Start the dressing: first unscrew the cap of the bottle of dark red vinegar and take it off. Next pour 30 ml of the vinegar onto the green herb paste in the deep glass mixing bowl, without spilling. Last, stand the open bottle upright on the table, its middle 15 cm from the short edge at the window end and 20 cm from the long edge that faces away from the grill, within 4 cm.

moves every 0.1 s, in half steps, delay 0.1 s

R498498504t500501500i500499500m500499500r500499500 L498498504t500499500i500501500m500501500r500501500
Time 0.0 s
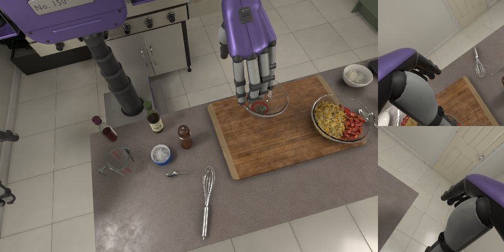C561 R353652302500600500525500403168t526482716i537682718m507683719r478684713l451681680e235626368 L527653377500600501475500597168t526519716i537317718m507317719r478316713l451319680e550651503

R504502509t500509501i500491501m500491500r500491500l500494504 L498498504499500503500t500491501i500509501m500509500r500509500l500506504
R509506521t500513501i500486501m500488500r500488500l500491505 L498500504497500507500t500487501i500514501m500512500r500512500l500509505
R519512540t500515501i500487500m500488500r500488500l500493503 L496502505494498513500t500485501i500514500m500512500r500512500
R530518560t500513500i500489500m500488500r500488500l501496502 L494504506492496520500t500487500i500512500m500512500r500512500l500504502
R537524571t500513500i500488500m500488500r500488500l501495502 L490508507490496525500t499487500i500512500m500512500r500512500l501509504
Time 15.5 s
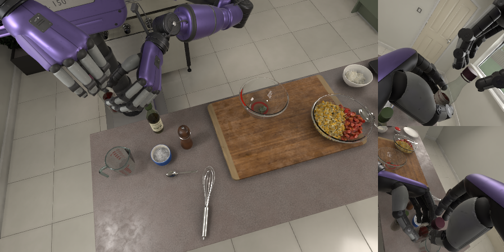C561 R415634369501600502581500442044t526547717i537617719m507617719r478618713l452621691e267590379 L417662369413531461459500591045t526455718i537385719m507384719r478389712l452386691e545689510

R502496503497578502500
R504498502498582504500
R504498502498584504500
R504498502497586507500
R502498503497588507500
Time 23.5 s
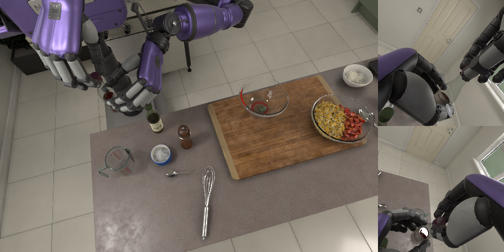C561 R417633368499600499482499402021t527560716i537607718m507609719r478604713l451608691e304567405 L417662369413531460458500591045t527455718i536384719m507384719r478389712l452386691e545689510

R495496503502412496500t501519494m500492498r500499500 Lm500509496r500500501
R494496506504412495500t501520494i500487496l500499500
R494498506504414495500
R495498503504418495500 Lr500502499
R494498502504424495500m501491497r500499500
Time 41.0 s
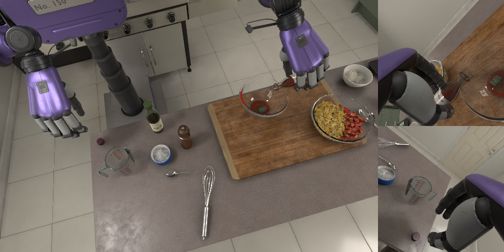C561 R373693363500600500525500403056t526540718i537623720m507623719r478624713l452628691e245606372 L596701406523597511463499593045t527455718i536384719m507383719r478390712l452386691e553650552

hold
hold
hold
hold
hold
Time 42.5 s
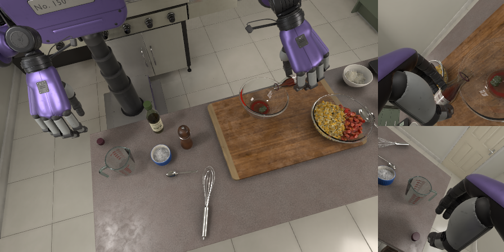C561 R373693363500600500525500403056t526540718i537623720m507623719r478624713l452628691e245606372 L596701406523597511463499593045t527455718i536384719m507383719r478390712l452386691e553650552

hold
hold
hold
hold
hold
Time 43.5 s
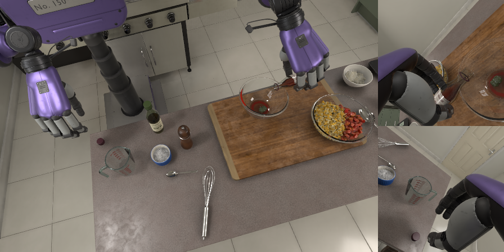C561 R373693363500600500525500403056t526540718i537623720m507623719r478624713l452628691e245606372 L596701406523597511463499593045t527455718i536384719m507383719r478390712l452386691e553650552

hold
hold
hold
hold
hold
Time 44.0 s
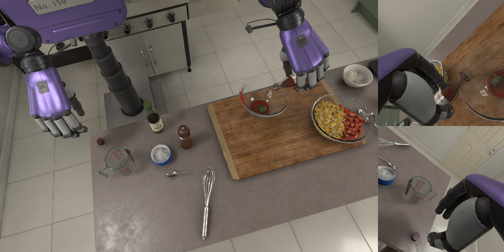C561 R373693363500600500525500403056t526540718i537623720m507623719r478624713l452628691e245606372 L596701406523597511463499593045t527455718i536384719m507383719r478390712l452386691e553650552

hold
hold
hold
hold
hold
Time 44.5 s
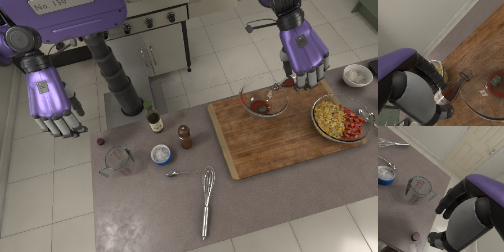C561 R373693363500600500525500403056t526540718i537623720m507623719r478624713l452628691e245606372 L596701406523597511463499593045t527455718i536384719m507383719r478390712l452386691e553650552

hold
hold
hold
hold
hold
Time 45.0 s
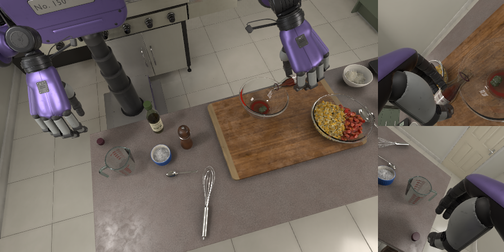C561 R373693363500600500525500403056t526540718i537623720m507623719r478624713l452628691e245606372 L596701406523597511463499593045t527455718i536384719m507383719r478390712l452386691e553650552

hold
hold
hold
hold
hold
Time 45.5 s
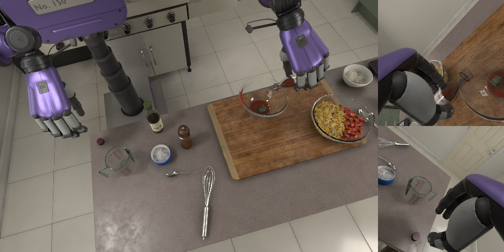C561 R373693363500600500525500403056t526540718i537623720m507623719r478624713l452628691e245606372 L596701406523597511463499593045t527455718i536384719m507383719r478390712l452386691e553650552

hold
hold
hold
hold
hold
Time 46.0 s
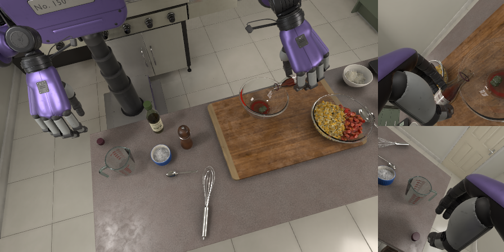C561 R373693363500600500525500403056t526540718i537623720m507623719r478624713l452628691e245606372 L596701406523597511463499593045t527455718i536384719m507383719r478390712l452386691e553650552

hold
hold
hold
hold
hold
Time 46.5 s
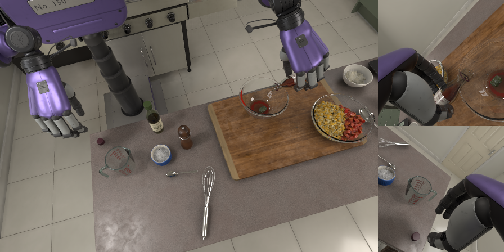C561 R373693363500600500525500403056t526540718i537623720m507623719r478624713l452628691e245606372 L596701406523597511463499593045t527455718i536384719m507383719r478390712l452386691e553650552

hold
hold
hold
hold
hold
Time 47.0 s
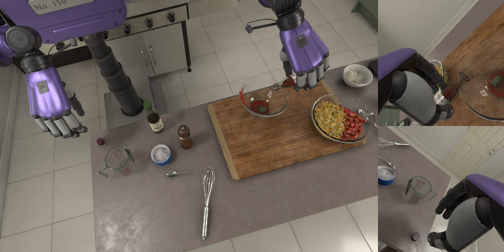C561 R373693363500600500525500403056t526540718i537623720m507623719r478624713l452628691e245606372 L596701406523597511463499593045t527455718i536384719m507383719r478390712l452386691e553650552

hold
hold
hold
hold
hold
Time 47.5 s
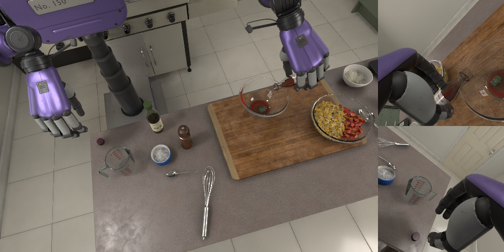C561 R373693363500600500525500403056t526540718i537623720m507623719r478624713l452628691e245606372 L596701406523597511463499593045t527455718i536384719m507383719r478390712l452386691e553650552

hold
hold
hold
hold
hold
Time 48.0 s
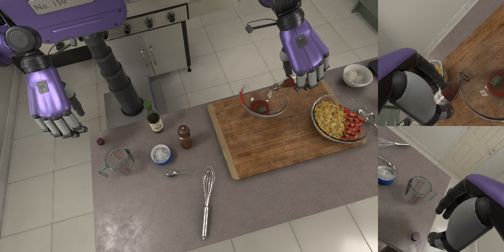C561 R373693363500600500525500403056t526540718i537623720m507623719r478624713l452628691e245606372 L596701406523597511463499593045t527455718i536384719m507383719r478390712l452386691e553650552

hold
hold
hold
hold
hold
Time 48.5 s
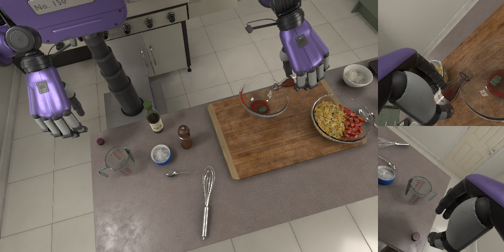C561 R373693363500600500525500403056t526540718i537623720m507623719r478624713l452628691e245606372 L596701406523597511463499593045t527455718i536384719m507383719r478390712l452386691e553650552

hold
hold
hold
hold
hold
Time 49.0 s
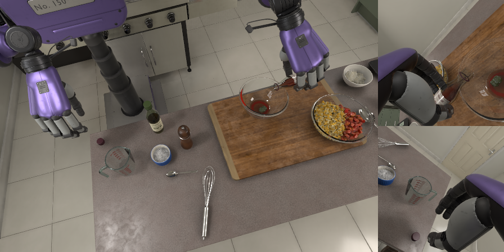C561 R373693363500600500525500403056t526540718i537623720m507623719r478624713l452628691e245606372 L596701406523597511463499593045t527455718i536384719m507383719r478390712l452386691e553650552

L501496504498500504500
L503496505495500511500
L504496507492500520500
L506494508487498528500
L507488507484498530500
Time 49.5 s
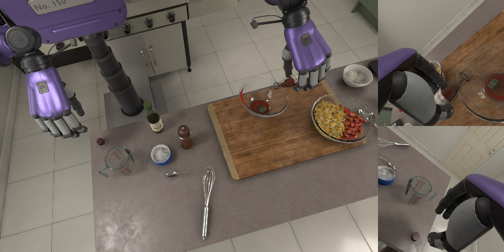C561 R373693363500600500525500403056t526540718i537623720m507623719r478624713l452628691e245606372 L596701406512599507464498593045t527455718i536384719m507383719r478390712l452386691e553649553

L504480507482498531500
L498474504483498533500
L490470499484498530500
L470470487486498526500
L448472472489498524500
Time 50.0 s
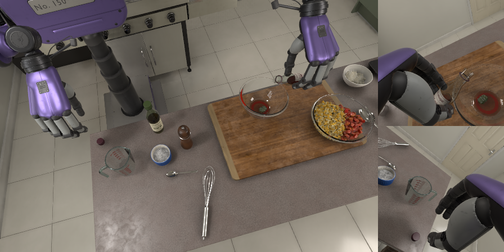C561 R373693363500600500525500403056t526540718i537623720m507623719r478624713l452628691e245606372 L593696404482598492464501593045t527455718i536384719m506383719r478390712l452386691e552646556

L429474461492498520500
R498496501 L419474453490498518500
R499492496501500497500 L415474451490498518500
R504482488501502494500 L418472451489500519500
R508472476502502492500 L417472450490500521500e504548437
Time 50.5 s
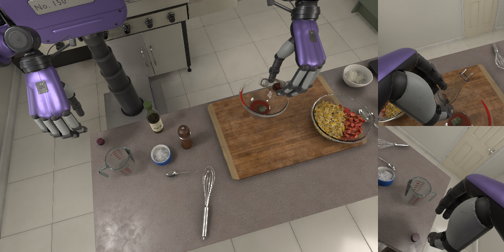C561 R373693362501600500525500403056t526540718i537623720m507623719r478624713l452628691e244606372 L572689391463591483462501593045t527455718i536384719m506383719r478390712l452386691e553650552

R512462463502502489500 L415476451490500521500e504544437
R512456456503504486500e476512499 L414474449488500522500
R512454456502504484500 L415474451487500520500
R514452455499504484500 L418474451487500520500
R514454455501504483500 L418480451490500521500
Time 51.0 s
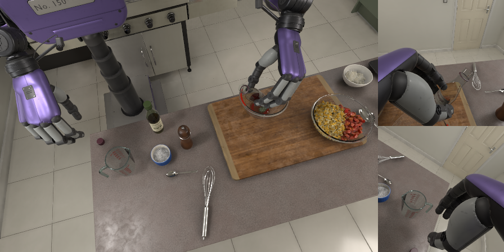C561 R378682351511599503523500403056t526540718i537623720m507623719r478624713l452628691e239605373 L548682375446581476462502592045t526455718i536384719m506383719r478390712l452386691e554656544

R514456455501504483500 L415486448490498521500
R512456453499504484500 L413492447489498519500
R512458453500506481500 L410496451488496518500
R514460452500506481500 L412500450489496517500
R516470448500504481500 L411502449489496517500
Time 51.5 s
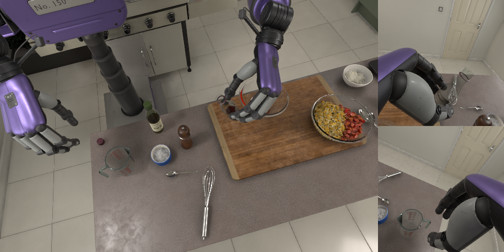C561 R383671338525597505519500402056t526540718i537623720m507623719r478624713l452628691e234608373 L523679360434568469460503592045t526455718i536384719m506383719r478390712l452386691e553664536

R517478443500506481500 L412502446489496517500
R517484443501506480500 L413504447489494517500e488548434
R517482443500506478500 L411502449489494517500
R516482441500506478500 L409500450489494517500
R516484441499508477500e507538488 L411502449491494515500
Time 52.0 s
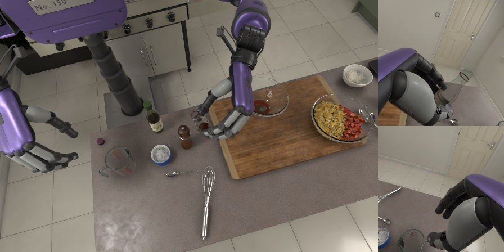C561 R389665322540591506516500401056t526540718i537623720m507623719r478624713l452628691e232614372 L498680344425554462456504590045t526455718i536385719m506383719r478390712l452386691e551673525

R519486442499508477500e505538489 L410504447491496515500
R519486442500506478500 L410504447491496515500
R517484443500506478500 L408508448492496513500
R519484445500508478500 L408510448492496510500
R521488452500508481500 L408514448493496507500
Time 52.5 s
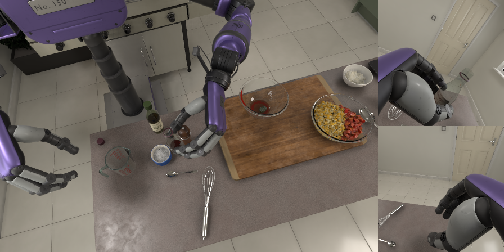C561 R395661305556583507512501401056t526540718i537623720m507623719r478624713l452628691e232621370 L473681328420542457454504589045t526455718i536385719m506383719r478390712l452386691e546685509

R525488462499506484500 L410516447494496506500
R529494479498506489500 L410518447496498505500e447552408
R532498494 L410518447496498505500e441550410
R534502504497504495500 L408518448496498505500e433552410
R536502507 L411518449496496505500e428554413
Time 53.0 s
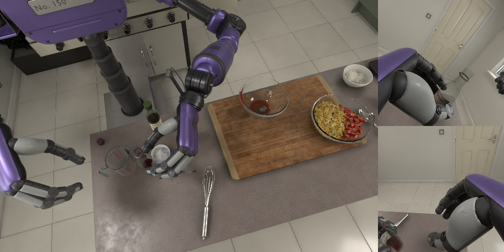C561 R403659297563577507509501400056t526540718i537623720m507623719r478624713l452628691e237625368 L448686313418536455454504588045t526455718i536385719m506383719r478390712l452386691e535698489

R536504507497502499500 L414518449
R537502509 L420516452497496502500
R534502509 L439510466497498502500
R532500508 L461508480497496502500
R523500506 L483502492498496501500
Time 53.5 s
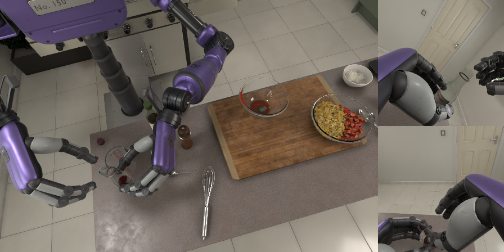C561 R413660298564577506508501400056t526540718i537623720m507623719r478624713l452628691e246625367 L428690300417533455453504588045t526455718i536385719m506383719r478390712l452386691e520708472

R516498506
R506498506
hold
R498498504
hold
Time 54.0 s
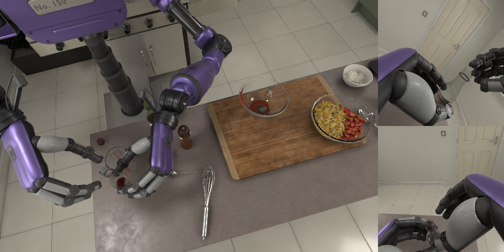C561 R416660298564577505508500400056t526540718i537623720m507623719r478624713l452628691e249625367 L427691299418532453452504588045t526455718i536385719m506383719r478390712l452386691e517711471

hold
hold
hold
R499496503
Lt503473493i500515496m501509497r501502499l500501500
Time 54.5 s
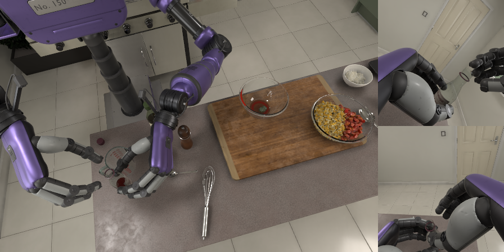C561 R416660298564577505508500400056t526540718i537623720m507623719r478624713l452628691e249625367 L427691299418532453452504588045t526455718i536385719m506383719r478390712l452386691e517711471

hold
hold
R506506506t500505500i500495500m500496501r500495500l500495500
R515516509
R528530510t500502500i500499500m501500500
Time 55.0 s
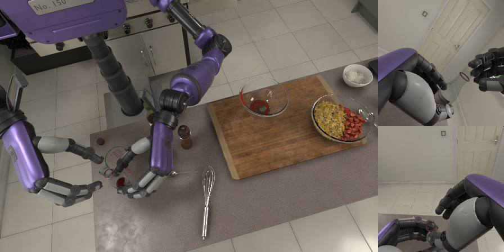C561 R417661298564577505508500400051t526543718i536620720m507621720r478621713l452625691e250625367 L427691299418532453452504588045t527455718i537385719m507384719r479390712l452387691e517711471

R533534510t501506499i500498499m500499499
R528530510t500501500i500499500m500498500
R518520510
R507510507
hold
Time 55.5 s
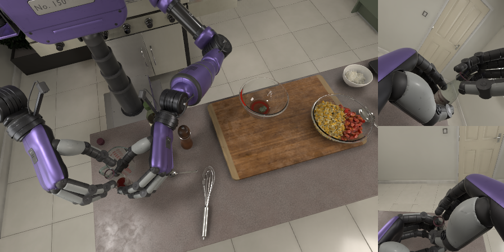C561 R424669299564577505508500400046t526546718i536618720m507618720r478619713l452623691e255629366 L427691299418532453452504588045t527455718i537385719m507384719r479390712l452387691e517711471

R501498504
hold
hold
hold
Rt500506500i500494500m500494500r500495500l500495500
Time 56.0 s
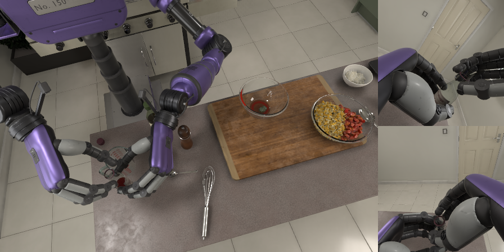C561 R424670300564577505508500400046t526546718i536618720m507618720r478619713l452623691e256629366 L427691299418532453452504588045t527455718i537385719m507384719r479390712l452387691e517711471

hold
Rt500506500i500494500m500494500r500494500l500495500
Rt500505500i500494500m500494500r500495500l500495500
Rt500505500i500494500m500494500r500495500l500494500
Rt500505500i500494500m500494500r500494500l500494500 Lr500501500
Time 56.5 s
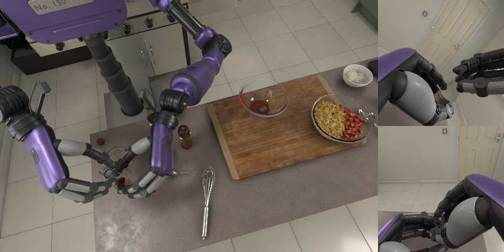C561 R424670300564577505508500400029t526554718i536609720m507609720r478611713l451615691e256629366 L427691299418532453452504588045t527455718i537385719m507384719r479390712l452387691e517711471

Rt500505500i500494500m500500499r500494500l500494500
Rt500505500i500494500r500494500l500494500
Rt500501499i500498499m500497499r500493500l501493500
Rt501509497i500494498m500494499
Rt501518494i500490496m500492498l500497500
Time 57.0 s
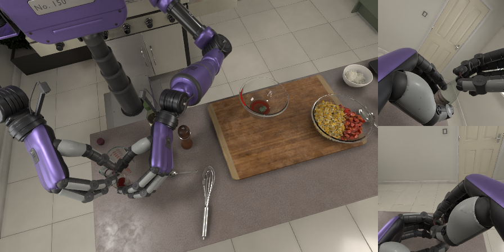C561 R424670299564577505508500400021t527558718i537604720m507607719r478601713l452605691e256629366 L427691299418532453452505588045t527455718i537385719m507384719r478389712l452387691e517711471

Rt502522493i499488496
Rt502523493i499488496m501492498
Rt502523493i499487496m501491497
hold
hold
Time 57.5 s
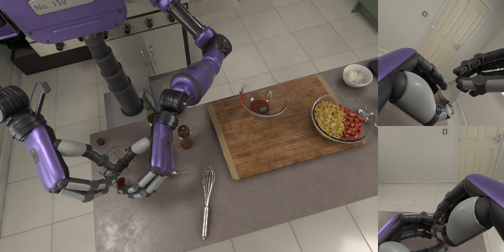C561 R424670299564577505508500400017t527562717i537603719m507607720r478600713l451603691e256629366 L427691299418532453452504588045t527455718i537385719m507384719r479390712l452387691e517711471

Lt503479495i500511497m500506498
Lt501493498i500504499m500502499r500501500
Lt500501500i500499500m500499500r500499500l500499500
Lt500502500i500498500m500498500r500497500l500497500
Lt500502500i500497500m500496500r500496500l500496500
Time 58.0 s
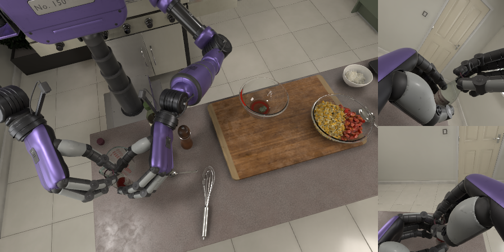C561 R424670299564577505508500400017t527562717i537602719m507607720r478600713l451603691e256629366 L427691299418532453452504588048t526457718i537384719m507383719r478389712l452386691e517711471

Lt500503500i500496500m500496500r500495500l500495500
Lt500511500i500488500m500489500r500485500l500482500
Lt500518500i500481500m500482500r500478501l500476500
Lt500520500i500477500m500481500l500473500
Li500485500m500485500r500482500
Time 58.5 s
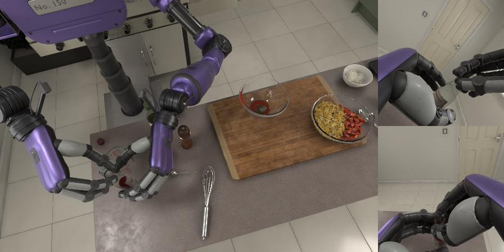C561 R424670300564577505508500400016t527562717i537602719m507607720r478600713l451603691e256629366 L427691299418532453452504588080t526472718i537366720m507366719r478368713l452362691e517711471

Rt502521493m501489495
hold
hold
hold
hold
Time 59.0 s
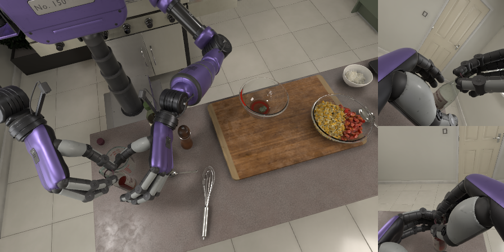C561 R424670300564577505508500400016t527562717i537602719m507607720r478600713l451603691e256629366 L427691299418532453452504588100t526482718i537356720m507355719r478355713l452351691e517711471

hold
hold
hold
L501498504
L511496509
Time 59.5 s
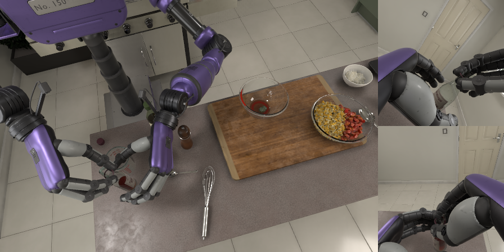C561 R424670300564577505508500400016t527562717i537602719m507607720r478600713l451603691e256629366 L427691299418532453452504588100t526482718i537356720m507355719r478355713l452351691e517711471

L524492518
L546488530
R497496502 L565486541e541468533
R492502491 L574482547e548460540
R483512475 L575476549e548458540
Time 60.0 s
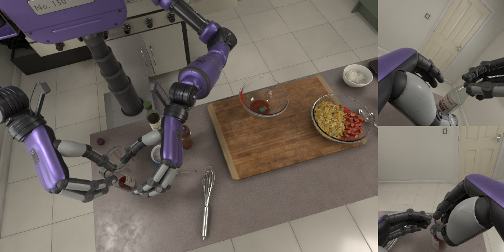C561 R424670299564577505508500400016t527562717i537602719m507606720r478600713l451603691e256629366 L439688306418532452451505587100t526482718i537355720m507355719r478355713l452351691e524708478

R471526452 L573472545e543456536
R462538434 L574464543e539454534
R461552437 L574458543e535454532
R467566450 L573460545e533456531
R478578467 L570460545
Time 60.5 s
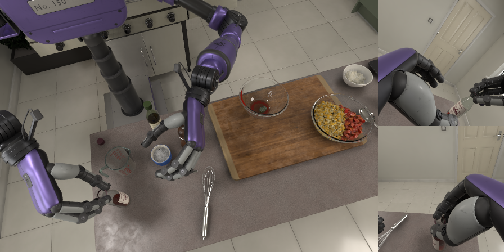C561 R416681285563577507509501400016t527562717i537602719m507606719r478600713l451603691e253635365 L459680317418532453451504587101t526482718i537355720m507355719r478355713l452351691e537697494

R485586481 L565462541
R491580489 L550470532
R493566493 L532480522
R494542499t501520493 L514490510
R497524502
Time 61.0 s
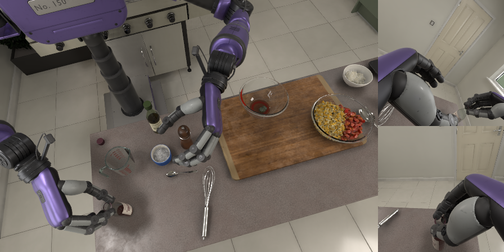C561 R413702279564577506509500400016t527562717i537602719m507606719r478600713l451603691e251647365 L473673325418532453452504587101t526482718i537355720m507355719r478354713l452351691e544688505

R499510506
R502508506
R506506508 L501496504
R511506509
R511506509
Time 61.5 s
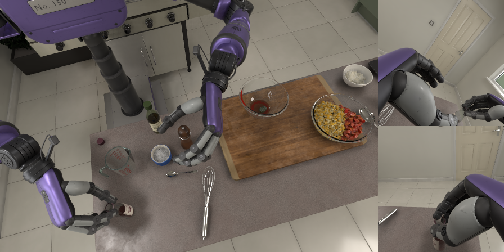C561 R414704280564576505508500400016t527562717i537602719m507606719r478600713l451603691e251650365 L473673325418532453452504588101t526482718i537355720m507355719r478354713l452351691e544687506

R507506507
R502506506
hold
hold
hold
